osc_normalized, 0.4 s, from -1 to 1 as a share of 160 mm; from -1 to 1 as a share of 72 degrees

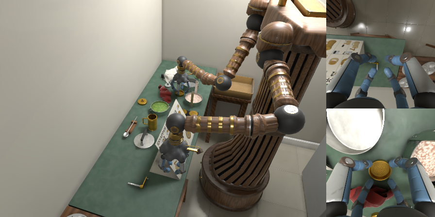R 556 -256 43, 0 0 -100, 21 98 0, 73, tips 0 -46 178, 46 0 179, 0 46 179, -46 0 178. L 498 720 304, 0 0 -100, -64 77 0, 40, tips 0 30 179, 29 0 179, 0 -30 179, -29 0 179. Base. Camera 445 1410 1246, 12 -75 -65, -99 -16 1

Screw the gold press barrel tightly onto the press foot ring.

[-0.001, 0.003, 0.339, 0.000, 0.000, 0.000, 0.25, 0.000, 0.000, 0.000, 0.000, 0.000, 0.000, 0.000, 0.000, 0.000, 0.000, 0.000, 0.000, 0.000, 0.000, 0.000, 0.000, 0.000, 0.000, 0.59, 0.000, 0.000, 0.000, 0.000, 0.000, 0.000, 0.000, 0.000, 0.000, 0.000, 0.000, 0.000, 0.000, 0.000, 0.000]
